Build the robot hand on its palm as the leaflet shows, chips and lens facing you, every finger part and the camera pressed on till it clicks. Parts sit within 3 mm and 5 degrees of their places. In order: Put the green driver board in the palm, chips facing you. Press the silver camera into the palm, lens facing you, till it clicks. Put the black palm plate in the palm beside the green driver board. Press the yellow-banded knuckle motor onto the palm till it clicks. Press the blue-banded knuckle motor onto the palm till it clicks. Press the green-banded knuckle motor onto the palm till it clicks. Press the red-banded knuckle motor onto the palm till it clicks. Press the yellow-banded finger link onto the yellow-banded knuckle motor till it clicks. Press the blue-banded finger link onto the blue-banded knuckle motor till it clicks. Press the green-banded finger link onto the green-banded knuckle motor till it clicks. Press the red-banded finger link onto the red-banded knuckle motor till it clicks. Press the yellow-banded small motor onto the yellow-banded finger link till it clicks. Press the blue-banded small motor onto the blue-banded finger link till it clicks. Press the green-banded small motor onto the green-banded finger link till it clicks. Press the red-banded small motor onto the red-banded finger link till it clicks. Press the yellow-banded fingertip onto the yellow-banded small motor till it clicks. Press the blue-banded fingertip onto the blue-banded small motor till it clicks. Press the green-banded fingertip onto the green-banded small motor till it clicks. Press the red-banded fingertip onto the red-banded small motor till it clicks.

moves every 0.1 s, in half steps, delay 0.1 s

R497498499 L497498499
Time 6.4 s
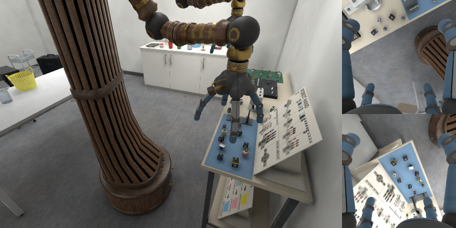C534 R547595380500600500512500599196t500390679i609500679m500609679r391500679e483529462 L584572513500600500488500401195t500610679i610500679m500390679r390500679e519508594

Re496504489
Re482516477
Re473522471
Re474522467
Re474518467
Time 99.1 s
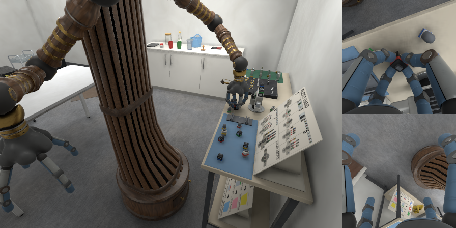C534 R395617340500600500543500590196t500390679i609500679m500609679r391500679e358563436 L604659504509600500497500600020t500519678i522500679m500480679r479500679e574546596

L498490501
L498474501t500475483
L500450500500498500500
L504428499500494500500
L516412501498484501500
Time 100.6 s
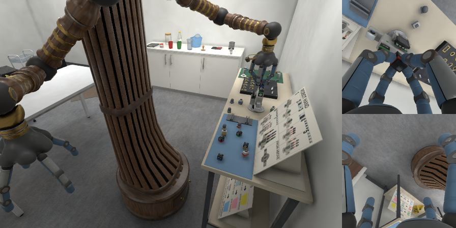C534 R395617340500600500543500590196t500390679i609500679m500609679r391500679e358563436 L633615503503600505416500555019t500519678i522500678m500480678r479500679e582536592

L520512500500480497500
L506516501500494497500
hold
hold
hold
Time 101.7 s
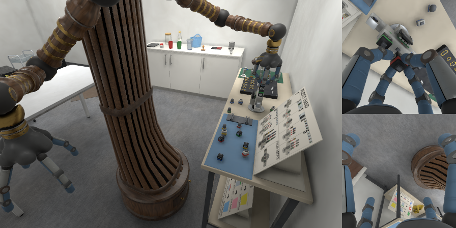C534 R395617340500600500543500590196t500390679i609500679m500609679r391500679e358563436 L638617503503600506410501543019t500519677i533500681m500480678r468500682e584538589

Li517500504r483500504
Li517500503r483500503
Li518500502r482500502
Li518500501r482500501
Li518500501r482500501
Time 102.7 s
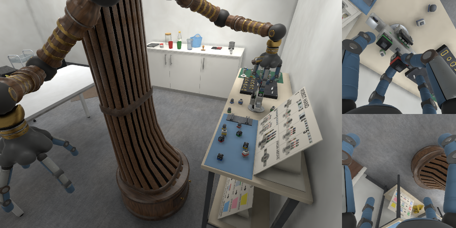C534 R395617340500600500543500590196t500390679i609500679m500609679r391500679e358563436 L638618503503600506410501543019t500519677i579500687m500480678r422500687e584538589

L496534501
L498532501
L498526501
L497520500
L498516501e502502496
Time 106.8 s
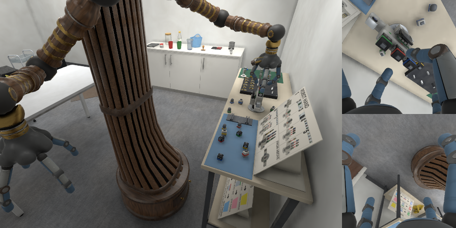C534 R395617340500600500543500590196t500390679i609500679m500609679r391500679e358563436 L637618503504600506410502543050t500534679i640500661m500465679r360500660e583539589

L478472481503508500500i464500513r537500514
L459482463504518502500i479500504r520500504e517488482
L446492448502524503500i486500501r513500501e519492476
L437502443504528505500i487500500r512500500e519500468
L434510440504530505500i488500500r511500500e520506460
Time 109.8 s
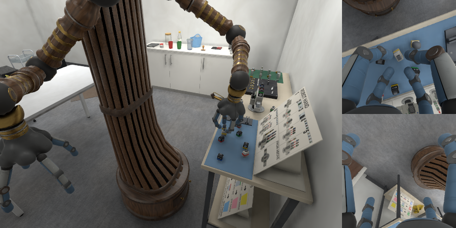C534 R395618339500600500543500590196t500390679i609500679m500609679r391500679e358563436 L567649437497599516499484599039t500529679i530500678m500470678r470500679e590553524

L498530507t500496500
L498530504t500496500i496500500m500504500r505500500
L498524501499502498500t500496500i496500500m500504500r505500500
L500518503t500496500i496500500m500504500r505500500
L500510503t500496500i495500500m500504500r505500500
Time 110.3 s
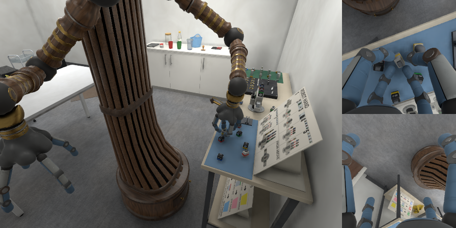C534 R395618339500600500543500590196t500390679i609500679m500609679r391500679e358563436 L567656437497599516499484599029t500524679i525500679m500475679r476500679e588557524

L500504503t500496500i495500500m500504500r505500500
Lt500496500i500501500m500505500r501500500
L500502503t500498500m500505500r500500499
Lt500501500i501500499m500505500
Lm500505500
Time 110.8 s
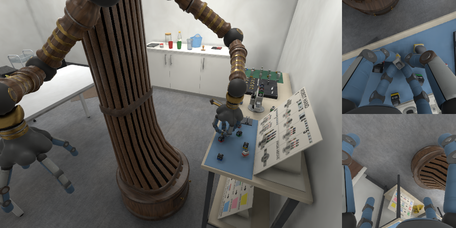C534 R395618339500600500543500590196t500390679i609500679m500609679r391500679e358563436 L567658437498599515499484599017t500519679i524500679m500482679r479500679e588557524

Lt500494497i491500496m500507496r509500496
Lt500482490i475500486m500522485r525500486
Lt500473483i463500476m500533474r536500475
L498500501t500473482i462501473m500536471r538500472
Lm501535472
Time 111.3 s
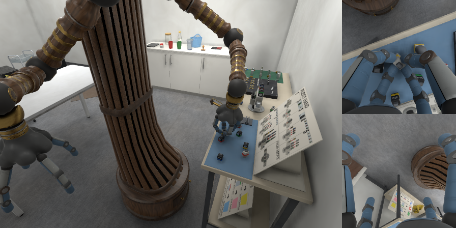C534 R395618339500600500543500590196t500390679i609500679m500609679r391500679e358563436 L567658437498599515499484599012t500517678i521499678m499486677r482500678e588557524

hold
hold
L500484503e508488501
L502466506498498501500
L514448519498494501500
L528436537497488500500
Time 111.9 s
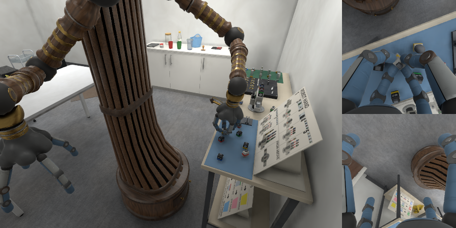C534 R395618339500600500543500590196t500390679i609500679m500609679r391500679e358563436 L567655437497599515499485599011t500517678i521499678m499486677r482500678e589556525

L543434553497482500500
L557436565497478500500e519468581
L562440571497474500500e514468588
L564446574498472501500e506472591
L564452574498474501500e498476590
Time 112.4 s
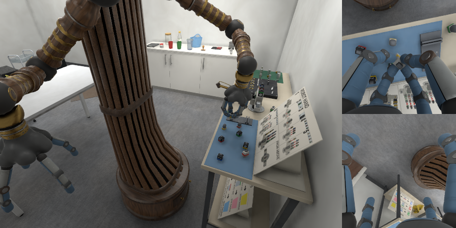C534 R395617340500600500543500590196t500390679i609500679m500609679r391500679e358563436 L580638452496599511481489597011t500517678i521499678m499486677r482500678e594548546

L565454576497474500500e494476588
L566456578496472501500e490476586
L566458578497472502500
L568462579498472501500
L566464578498472501500m501534474r538499472
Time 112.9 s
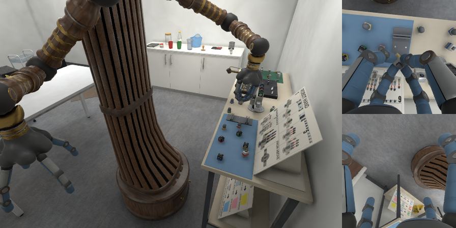C534 R395618340500600500543500590196t500390679i609500679m500609679r391500679e358563436 L598625472493600506456492589011t500517678i521499678m499486677r482500678e591542571

L568466579497472502500e478480564
L568468579497472502500e480476560
L569472581500470503500e480480553
L570476580500470503500e479484546
L570480580498472504500e479486541
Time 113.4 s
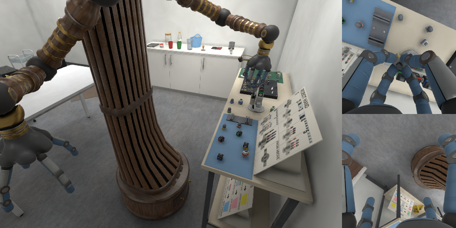C534 R395617340500600500543500590196t500390679i609500679m500609679r391500679e358563436 L615617492490599501435493576011t500517678i521499678m499486677r482500678e585537589

L569482581497472502500e482488536
L569488581498470501500e483492530
L569494581500470503500e487492522
L569506581498472504500e492496513
L565520576498472504500e495502506
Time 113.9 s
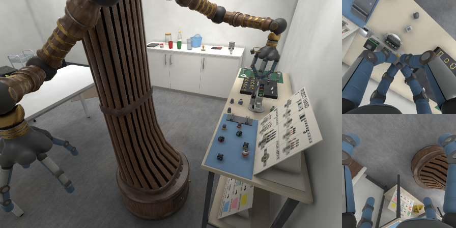C534 R395617340500600500543500590196t500390679i609500679m500609679r391500679e358563436 L637613516486599495415491552011t500517678i521499678m499486677r482500678e580534598

L551538557500478503500
L533548537500486500500
L514544519502492499500
L502530506
L496514498i463503473r538499471
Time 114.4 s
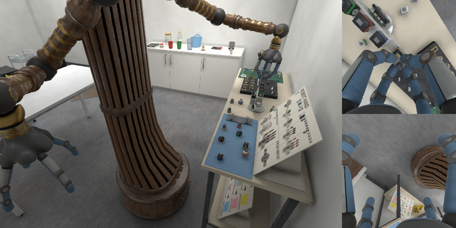C534 R395617340500600500543500590196t500390679i609500679m500609679r391500679e358563436 L650623530484598491408488536011t500517678i521499678m499486677r482500678e578537597

L499502498
hold
hold
L497498500
hold
hold
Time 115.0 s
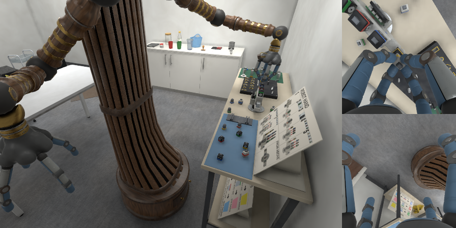C534 R395617340500600500543500590196t500390679i609500679m500609679r391500679e358563436 L650625530485598492408489536011t500517678i521499678m500486677r482500678e578538597

L496498498
hold
Lm501533475
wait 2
Li507500500r493500500
hold
Li516500506r493500500
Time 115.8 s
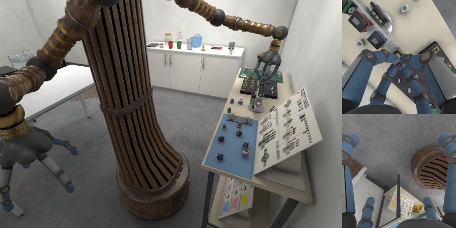C534 R395617340500600500543500590196t500390679i609500679m500609679r391500679e358563436 L650625530485598492408489536011t500517678i523499677m500486677r480500677e578538597

Li516500506r493500500
Li517500505r493500500
Li517500504r493500500
Li517500503r492500500
Li517500502
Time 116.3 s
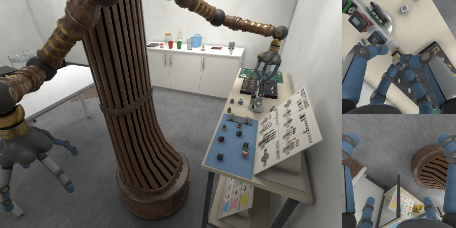C534 R395617340500600500543500590196t500390679i609500679m500609679r391500679e358563436 L650625530485598492408489536011t500516678i544499684m499486677r471500677e578538597

Li518500502
Li518500502
Li518501502
hold
Li513500500
Li518500502
hold
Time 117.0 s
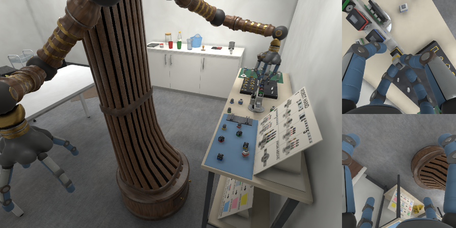C534 R395617340500600500543500590196t500390679i609500679m500609679r391500679e358563436 L650625531485599492407489536011t500516677i549499684m499485678r465500677e578538597

Li518500502
hold
hold
hold
hold
Li518499502
hold
hold
Li518500502
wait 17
L495508486500504497500
L496518481504508495500
L494526482i518499502
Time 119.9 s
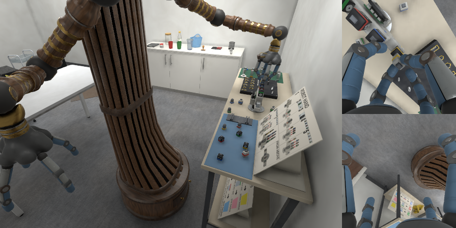C534 R395617340500600500543500590196t500390679i609500679m500609679r391500679e358563436 L650625531486599492408490537011t500516677i549500684m499485678r465500677e578538597

L492532486i518497502
L492536489i517495502e503510490
L492538489i517493503
L492540489i517492503
L490538487i517491503
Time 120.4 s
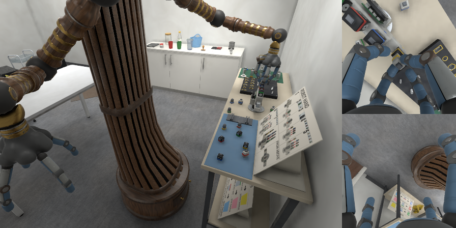C534 R395617340500600500543500590196t500390679i609500679m500609679r391500679e358563435 L651629530486599491409491539011t500516677i538500681m499485678r465500677e578539596

L490532487
hold
L492518486
L492506486
L492504486
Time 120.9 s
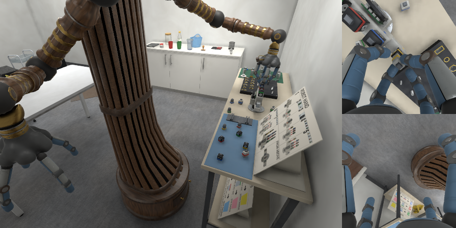C534 R395617340500600500543500590196t500390679i609500679m500609679r391500679e358563436 L651630530486598490409491540011t500516677i536498680m499485678r465500677e578541596

Li517501504
L492506486i517502504
Li517503504
Li517502504
L492502489
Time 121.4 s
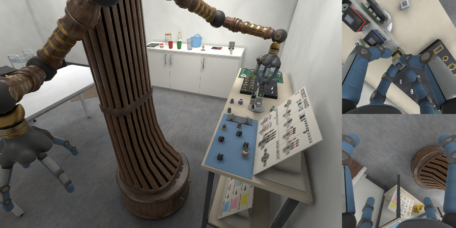C534 R395617340500600500543500590196t500390679i609500679m500609679r391500679e358563436 L651629530486599492409491539011t500516677i535500680m499485678r465500677e578540596

L492494489i517500504
L492480489i517499504
L491472492
L492480493i517499504
L495492496i517499503
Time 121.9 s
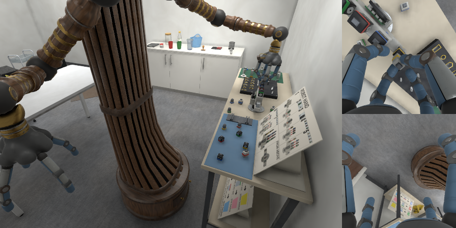C534 R395617340500600500543500590196t500390679i609500679m500609679r391500679e358563436 L650625529487599494408490539011t500516677i542500682m499485678r465500677e579538596

Li517499503
Li517499503
Li517500503
L495510496i517500503e500500497
L494522499i517500503e498506497
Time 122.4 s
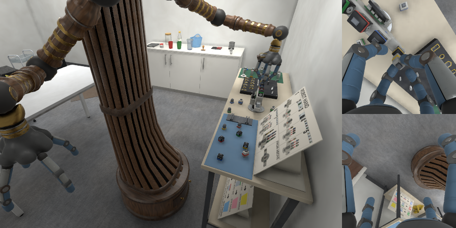C534 R395617340500600500543500590196t500390679i609500679m500609679r391500679e358563436 L650625529487599494408490539011t500516677i545499683m499485678r465500677e579538597

L493528498e498512494
L494530495502500499500i517500502e498514494
L492532493e500512493
L491536492i517499503
L490538490i517498503
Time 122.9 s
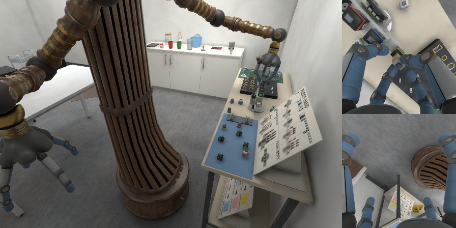C534 R395617340500600500543500590196t500390679i609500679m500609679r391500679e358563435 L651628531487599491408491539011t500516677i542500682m499485678r465500677e578539597

L489540488
L489538486
L489534486
L489522486
L488508484
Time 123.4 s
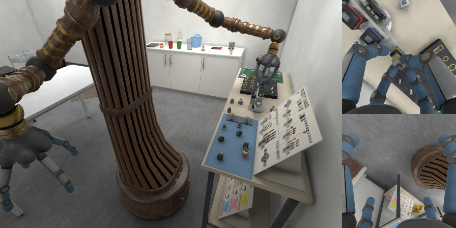C534 R394617340500600500543500590196t500390679i609500679m500609679r391500679e358563436 L651630531487599490408492539011t500516677i542500682m499485677r465500677e577540596

L491506484
Li517500503
L489508486i517499503
Li517498503
L490508487i517497503
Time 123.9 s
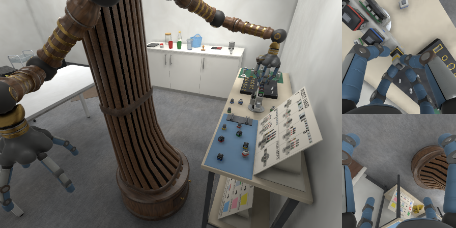C534 R395617340500600500543500590196t500390679i609500679m500609679r391500679e358563436 L651629531487599492408491539011t500516677i539500681m499485677r465500677e578540596

L490504487
L490496487i517496503
L492482489
L493472488
L494478492i517503503
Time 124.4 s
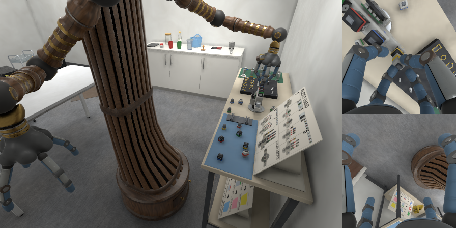C534 R395617340500600500543500590196t500390679i609500679m500609679r391500679e358563436 L651627530487599493408491539011t500516677i542497682m499485678r465500677e578539597

Li517506503
Li517509503
Li517510502
L494504495i517510502
L491514494500504497500i517508502e500500500
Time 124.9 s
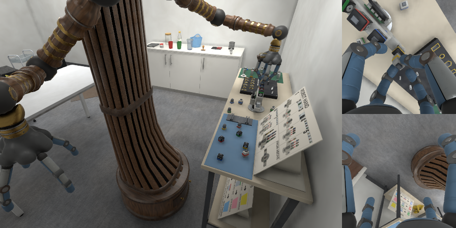C534 R395617340500600500543500590196t500390679i609500679m500609679r391500679e358563436 L651625530488599494408491539011t500516677i548500683m499485678r465500677e578538597

L488526494502506496500
L486532495503506498500i517496502
L490532493i517490502
L490536493i517488502
L490538490i517488502
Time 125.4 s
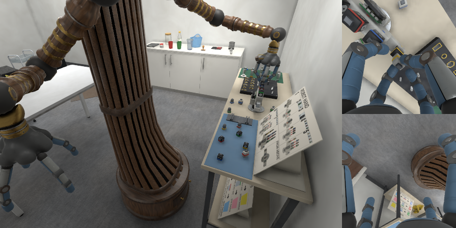C534 R395617340500600500543500590196t500390679i609500679m500609679r391500679e358563435 L650628531489599492409493541011t500516677i543501680m499485678r465500677e577539598

L493544488i517489502
L493548488508500497500i517491503
L492548486
L492542483
L495528484
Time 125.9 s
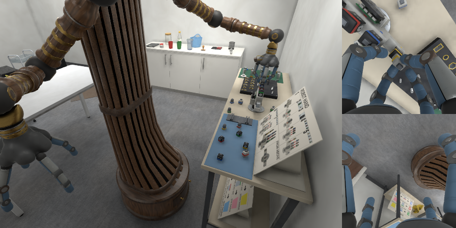C534 R394618340500600500543500590196t500390679i609500679m500609679r391500679e358563436 L650629532490599490409495542011t500516677i540495679m499486676r465500677e576541598

L495514484
L495512484
L495512484i517504503
Li517507503
Li517509503
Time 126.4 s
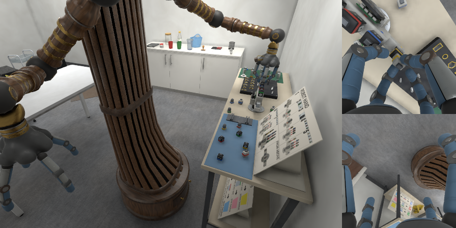C534 R395617340500600500543500590196t500390679i609500679m500609679r391500679e358563436 L650629531490599492409494542011t500516677i538497678m499485677r465500677e576540598

Li517510503
L492508486i517510503
L489498488i517507503
L487484490i517504504e507486502
L488474491
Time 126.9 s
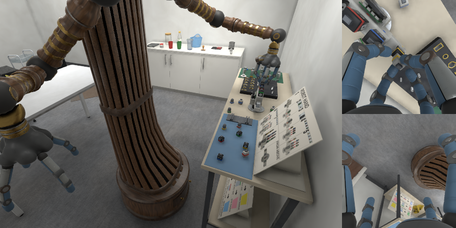C534 R395617340500600500543500590196t500390679i609500679m500609679r391500679e358563436 L651628530489599493409493541011t500516677i538505677m499485677r465500677e577540597

L492480493i517491504
Li517488503
Li517488503
Li517488502
L498504494i517489502
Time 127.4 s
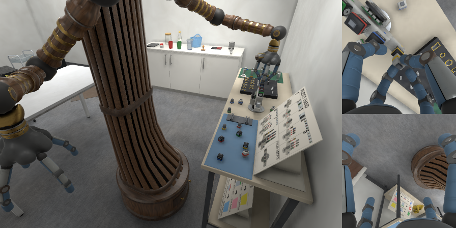C534 R395617340500600500543500590196t500390679i609500679m500609679r391500679e358563435 L650625530490599495409493541011t500516677i547499680m499485677r465500677e578537598

L500514493500500497500i517491502
L500524493502502496500
L498530494i517505503
L498536494i517508503
L496538491i517512503
